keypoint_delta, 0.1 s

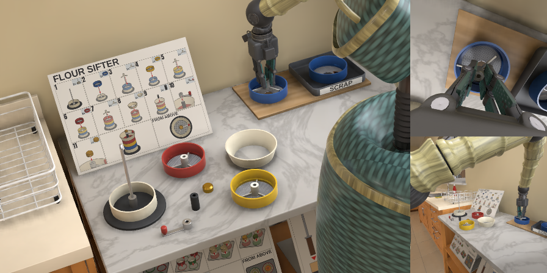R 69 1134 1859, 1 100 1, 92 -1 38, 17. Camera 1208, -6 58 81, 99 11 0

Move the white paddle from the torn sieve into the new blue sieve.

R504521503503500502495500499
